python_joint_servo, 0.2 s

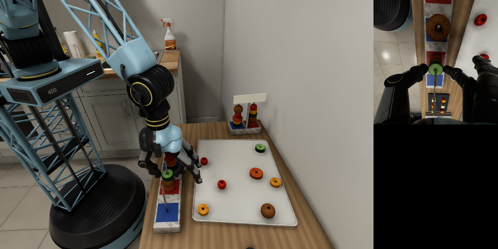R joints 23 44 11 105 -14 32 -23, 691 -162 102, 0 0 -100, 94 34 0, 35, tips 0 -31 176, 30 95 176, 0 28 178, -30 94 176. Torso joints 579. Camera 922 -511 546, -33 76 -56, 93 35 -7
arm.servo_j([0.394, 0.773, 0.188, 1.832, -0.246, 0.564, -0.401])
arm.gripper.move(0.035)
arm.move_thumb(0.000, -0.031, 0.176)
arm.move_index(0.030, 0.095, 0.176)
arm.move_middle(0.000, 0.028, 0.178)
arm.move_ring(-0.030, 0.094, 0.176)
torso.move(0.579)

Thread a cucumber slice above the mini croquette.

arm.servo_j([0.399, 0.747, 0.195, 1.834, -0.239, 0.589, -0.406])
arm.gripper.move(0.047)
arm.move_thumb(0.000, -0.039, 0.176)
arm.move_index(0.030, 0.106, 0.170)
arm.move_middle(0.000, 0.035, 0.178)
arm.move_ring(-0.030, 0.105, 0.171)
